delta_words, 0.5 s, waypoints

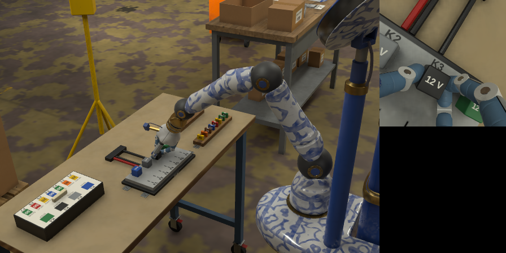R -154 977 1498, -44 86 27, 44 -5 90, 15, tips 0 -31 144, 2 7 145, -6 6 143. Base. Camera 1023, -2 50 86, 100 3 0

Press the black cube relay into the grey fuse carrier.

R away 1 tipaway 0 open 3t500498500i501501501m498501500 B500500500
